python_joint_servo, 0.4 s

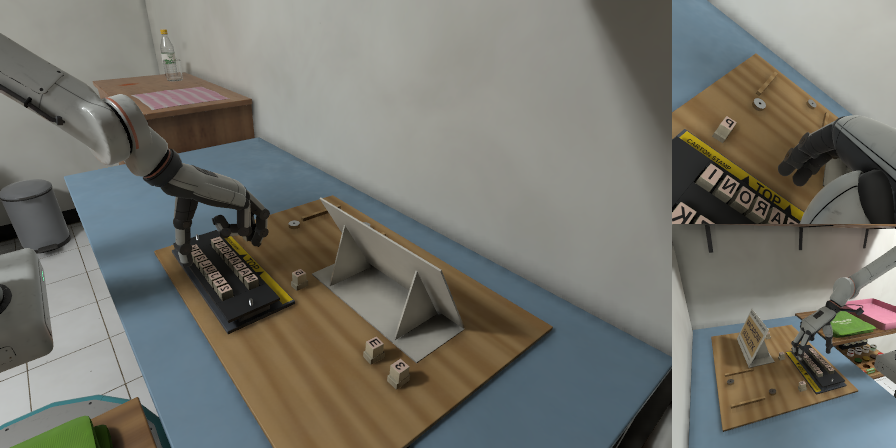R joints 28 -7 135 36 28 -72, 497 -141 86, 0 -1 -100, 100 1 0, 116, tips 21 -3 177, 34 135 178, 9 135 178, -14 57 94, -30 56 84. Torso joints 424. Base. Camera 295 -808 511, 51 71 -49, 82 -58 0
arm.servo_j([0.490, -0.114, 2.352, 0.629, 0.495, -1.254])
arm.gripper.move(0.116)
arm.move_thumb(0.021, -0.003, 0.177)
arm.move_index(0.034, 0.135, 0.178)
arm.move_middle(0.009, 0.135, 0.178)
arm.move_ring(-0.014, 0.057, 0.094)
arm.move_little(-0.030, 0.056, 0.084)
torso.move(0.424)
base.move(0.000, 0.000, 0.000)

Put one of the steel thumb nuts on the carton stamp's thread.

arm.servo_j([0.456, -0.099, 2.335, 0.591, 0.461, -1.153])
arm.gripper.move(0.100)
arm.move_thumb(0.021, 0.007, 0.177)
arm.move_index(0.034, 0.124, 0.178)
arm.move_middle(0.009, 0.123, 0.179)
arm.move_little(-0.029, 0.055, 0.084)
